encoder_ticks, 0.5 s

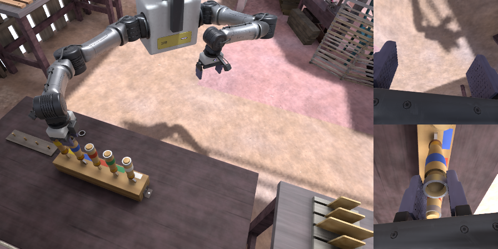R joints 100 60 -84 50 84 -104 -69, 552 -636 260, -1 0 -100, -85 52 1, 30. L joints 104 18 -85 103 105 -96 86, 449 2 277, 0 0 -100, 0 -100 0, 94. Torso joints 261. Base. Camera 1151 -518 983, -53 32 -79, 45 89 6
3181,2736,1091,2617,3007,860,1259,30,3230,2257,1078,3217,3242,958,3023,94,261,0,0,2048

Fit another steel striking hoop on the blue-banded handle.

3175,2738,1091,2620,3008,868,1260,41,3230,2256,1078,3217,3242,958,3023,94,260,0,0,2048
